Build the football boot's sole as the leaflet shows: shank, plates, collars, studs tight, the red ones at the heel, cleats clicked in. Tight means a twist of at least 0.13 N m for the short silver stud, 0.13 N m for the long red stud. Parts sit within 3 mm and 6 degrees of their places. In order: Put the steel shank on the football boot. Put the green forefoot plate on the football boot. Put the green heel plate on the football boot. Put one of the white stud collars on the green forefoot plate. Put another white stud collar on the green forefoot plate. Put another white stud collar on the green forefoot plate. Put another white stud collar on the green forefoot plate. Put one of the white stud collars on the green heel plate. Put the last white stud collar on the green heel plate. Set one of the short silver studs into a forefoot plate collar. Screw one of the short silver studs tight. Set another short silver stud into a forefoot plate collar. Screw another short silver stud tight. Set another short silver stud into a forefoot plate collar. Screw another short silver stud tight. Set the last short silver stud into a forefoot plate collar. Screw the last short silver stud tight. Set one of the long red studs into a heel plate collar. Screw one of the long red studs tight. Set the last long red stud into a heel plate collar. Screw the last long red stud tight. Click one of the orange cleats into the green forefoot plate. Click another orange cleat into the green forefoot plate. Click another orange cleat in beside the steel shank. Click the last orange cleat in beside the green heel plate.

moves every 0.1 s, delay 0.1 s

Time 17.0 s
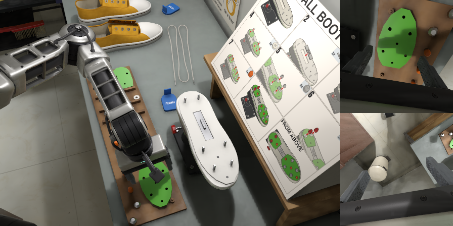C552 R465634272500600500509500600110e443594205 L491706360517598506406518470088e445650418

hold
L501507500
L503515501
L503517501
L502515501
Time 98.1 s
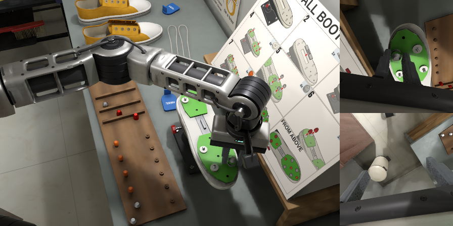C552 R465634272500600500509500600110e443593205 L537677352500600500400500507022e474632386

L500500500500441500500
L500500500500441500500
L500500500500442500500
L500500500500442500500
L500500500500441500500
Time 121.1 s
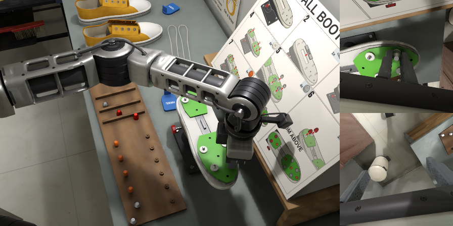C552 R465634272500600500509500600110e443593205 L537678352500600500477500403015e474633386

L500500500500558500500
L500500500500558500500
L500500500500559500500
L500500499500559500500
L500500499500558500500
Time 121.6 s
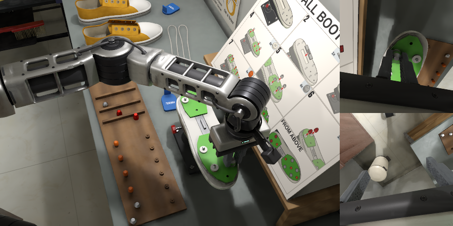C552 R465634272500600500509500600110e443593205 L537678352500600500402500478015e474632386

L500500500500558500500
L500500500500558500500
L500500500500558500500
L500500500500557500500
L500500500500547500500
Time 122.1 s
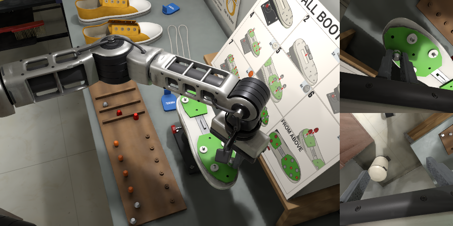C552 R465634272500600500509500600110e443593205 L537678352500600500436500577016e474632386

L500500500500534500500
L500500500500518500500
hold
hold
L500500500500500500510
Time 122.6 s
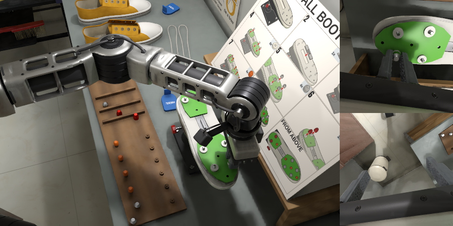C552 R465634272500600500509500600110e443593205 L537678352500600500484500599015e473632386

L500500500500500500509
L500498500
L498488500500499500500
L493479499500496500500
L476482496500487500500
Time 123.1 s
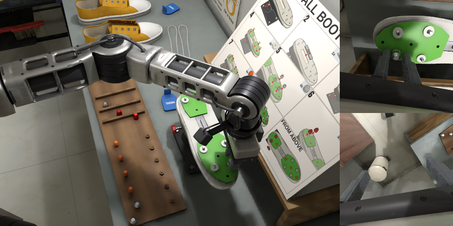C552 R465634272500600500509500600110e443593205 L536676352500600500484500599024e473631386

L458491493500477501500
L450501492500471501500
L449510492500468500500
L451517492500467501500
L454520493499467501500
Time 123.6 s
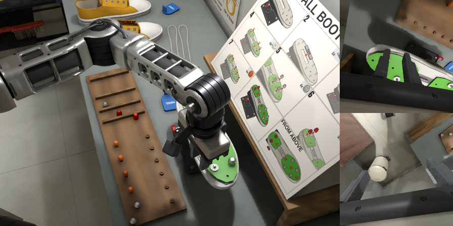C552 R465634272500600500509500600110e443593205 L515673348501600500444500583024e466631400

L457523493499467501500
L459527493500467501500
L461532493500467501500
L464537494500468501500e490512510
L470542495499470500500
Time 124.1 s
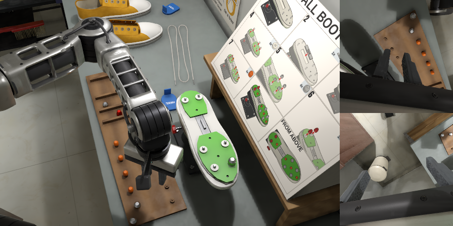C552 R465634272500600500509500600110e443593205 L492687345500600500406500534024e459638408

L478544496499473500500
L487538498500483501500
L495527499500493500500
L499514500500498500500
L499504500
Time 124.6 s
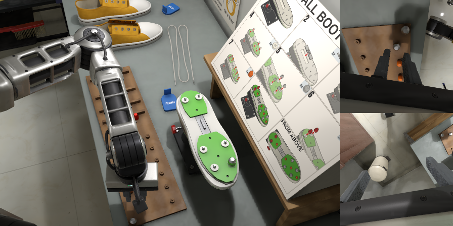C552 R465634272500600500509500600110e443593205 L482707343500600500400500495024e456646410

hold
hold
L501507500
L501515500
L500517500
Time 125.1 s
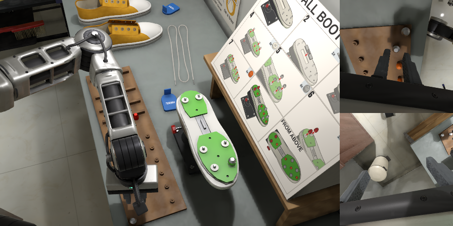C552 R465634272500600500509500600110e443593205 L481709343500600500400500495024e456647410

L500515500
L500511500
L500507500
L500504500
hold
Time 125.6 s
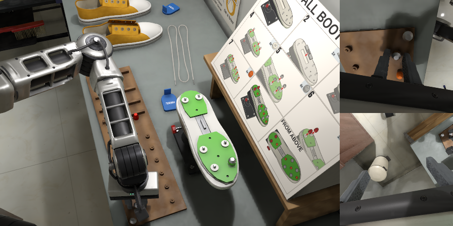C552 R465634272500600500509500600110e443593205 L482717343500600500400500495024e456650409

hold
hold
L500500500500500500475
hold
hold
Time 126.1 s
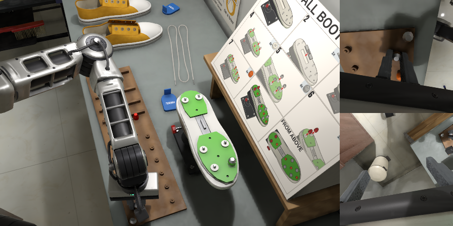C552 R465634272500600500509500600110e443593205 L481717343500600500400500495016e456650409

hold
L500494500
L500484500
L502474500500494500500
L505465501500483500500
L509461501500475500500
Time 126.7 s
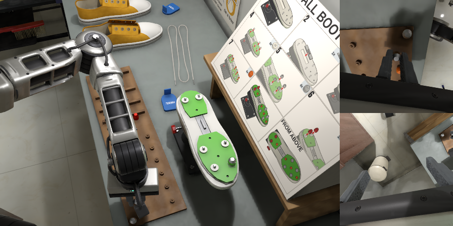C552 R465634272500600500509500600110e443593205 L482711343500600500400500491015e456648410

L512463501500471500500
L516467502500470500500e506485497
L518469502500471500500
L520471502500470500500
L521473503500470500500
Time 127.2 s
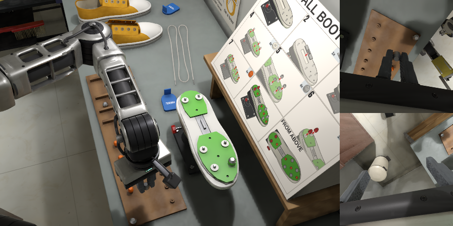C552 R465634272500600500509500600110e443593205 L489691344500600500419500442015e458640409

L523476503500470500500
L524477503500470500500
L526478503500470500500
L527479503501471500500
L529480504501471500500
